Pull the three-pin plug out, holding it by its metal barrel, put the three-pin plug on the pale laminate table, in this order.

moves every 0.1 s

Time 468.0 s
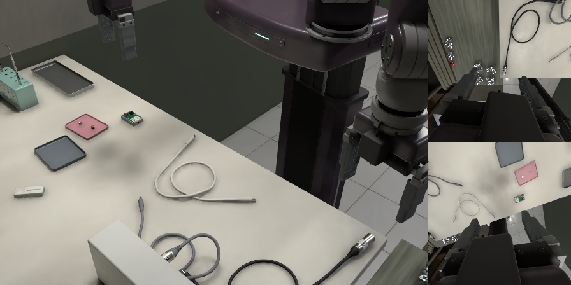C537 R452603475501600501443500582094e484495509 L562613370500600500442500582094e562499412

R500499502 L500499502500500500460
L493501502500499500460
L481504504500498500464
L468507506500498500500
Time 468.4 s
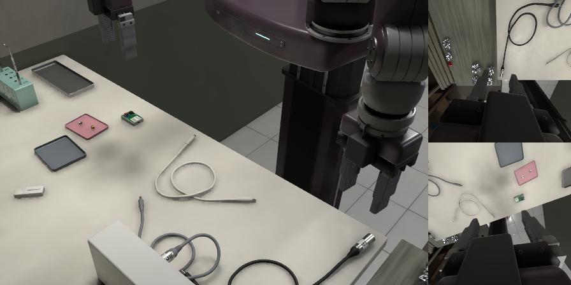C537 R452603475500600501443500582094e484495509 L556614371500600500441500581047e560500411

L457509507500498500500
L451511508499497500500
L449512509499497501500
L449512509500498501500
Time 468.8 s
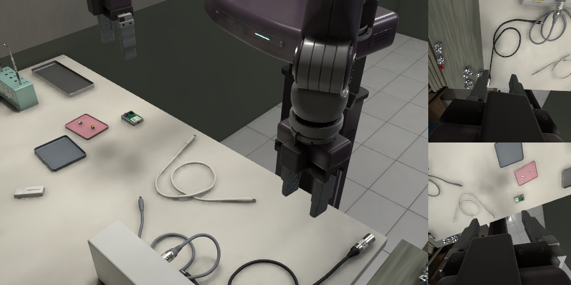C537 R451603475500600501443500582094e484495509 L534620374501600500438501578047e548503410

L450512508500498501500
L450512508500497501500
L449512508500497501500
L449512508500498501500
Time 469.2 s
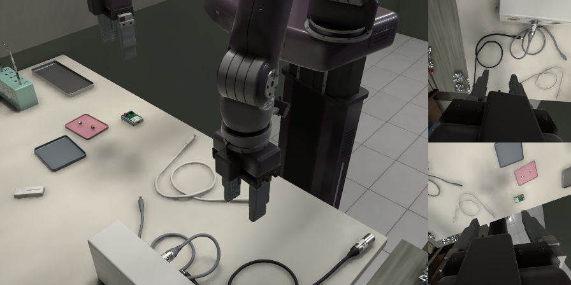C537 R452603475500600501443500582094e484495509 L512626377501600500435501576047e533510410

L449513508500498502500
L452518506500497502500
L456524503500497501500
L465528500500498501500
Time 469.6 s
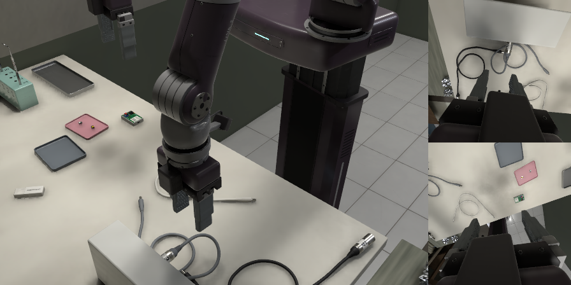C537 R451603475500600501443500582094e484495510 L492635379501600500432500573047e520520410

L476530497499498501500
L485526496499497501500
L493520496500497501500
L497512498
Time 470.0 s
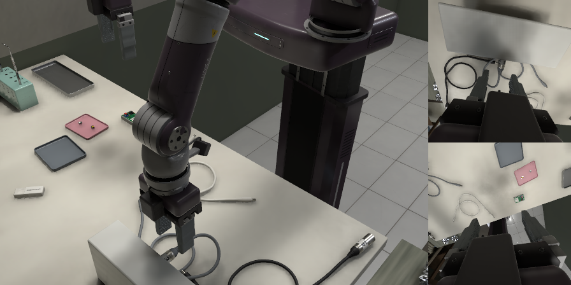C537 R451603475500600501443500582094e484495510 L486646378501600501429500570047e514532408

L499505499
L500500500499500501500
hold
L501499501
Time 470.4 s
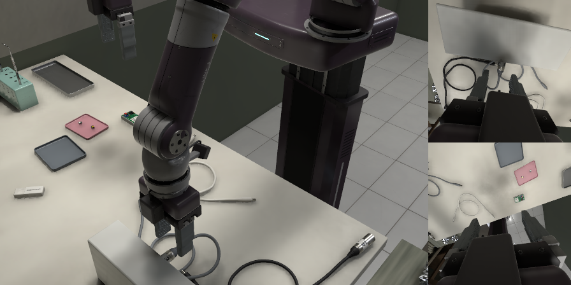C537 R452603475501600501443500582094e484495510 L485647377500600500429500570047e513533408

L498503499
L493509494500499500500
L491514492
L492516492
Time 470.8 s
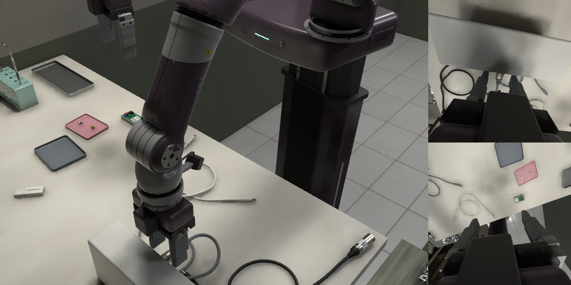C537 R451603475501600501443500582094e484495510 L482652374500600500428500570047e512538406

L494514495
L498511499499499501500
L500506501
hold
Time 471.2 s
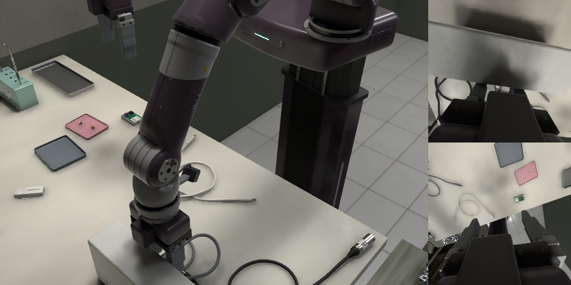C537 R452603475501600501443500582094e484495510 L481656373500600500428500569047e511544405

hold
L500499500500500500460
L500500500500500500460
L501499501500500500467
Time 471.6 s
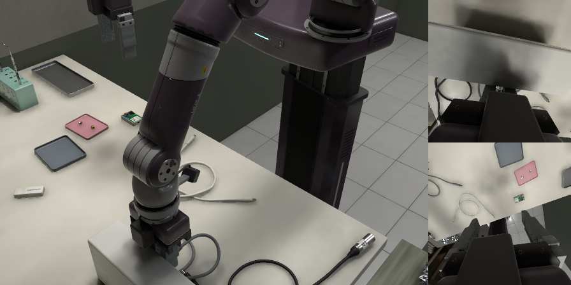C537 R451603475501600501443500582094e484495510 L481656373500600500427500569018e511544405

L501499501
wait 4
L501499502
L502498502
hold
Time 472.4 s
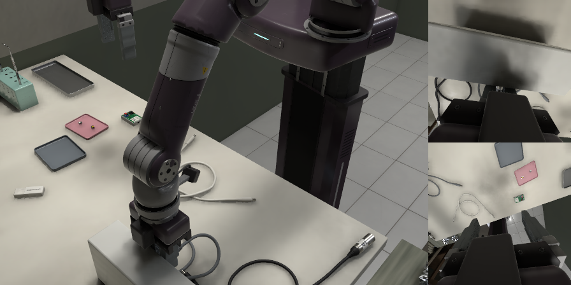C537 R451603475501600501443500582094e484495510 L481656373500600500428500569018e511544405

hold
hold
L504498505
L507498507
L510498511
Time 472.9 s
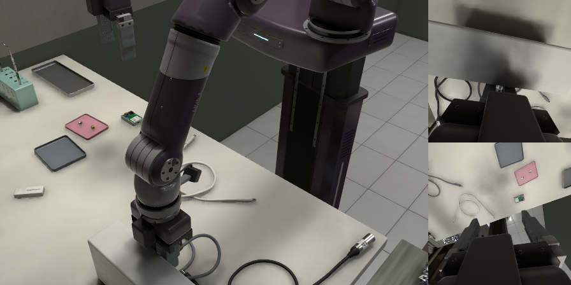C537 R451603475501600501443500582094e484495510 L481656374499600499428500569018e511543406

L513498515
L515498516
L511498512
L505499506
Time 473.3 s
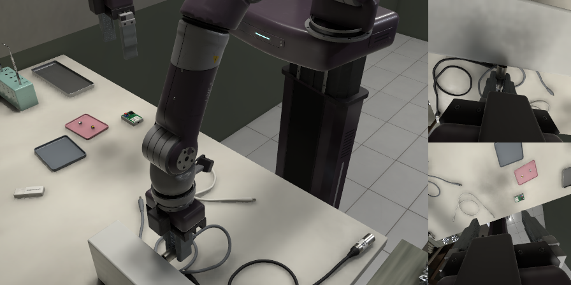C537 R452603475500600501443500582094e484495510 L487656379499600499428500569018e512540407

hold
hold
hold
hold
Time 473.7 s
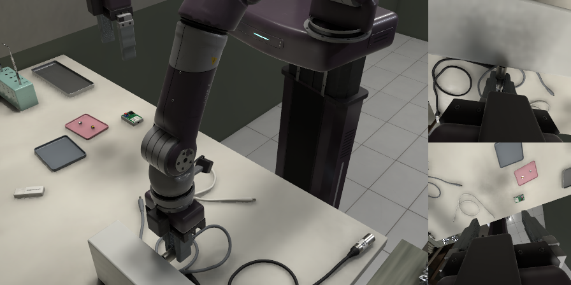C537 R451603475501600501443500582094e484495510 L487656379500600500428500569018e512540407

L498504507
L494510513
L491514517
L491515518
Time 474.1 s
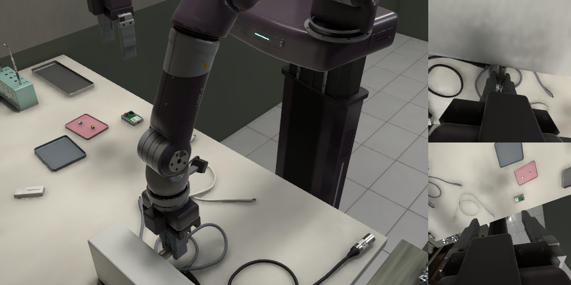C537 R452603475501600501443500582094e484495510 L484661385500600500428500569018e509543409

L496513517
L500512516
L503510513
L504509509
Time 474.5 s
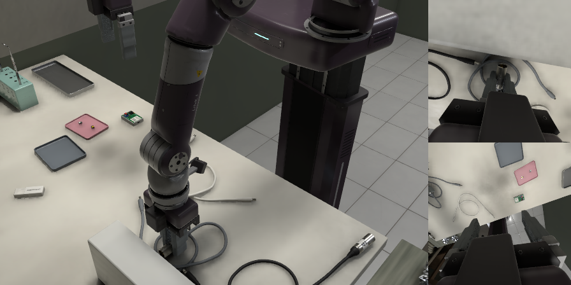C537 R452603475501600501443500582094e484495510 L484667391500600500428500569018e507546411

L503507505
L501506502
L501503501
hold
hold
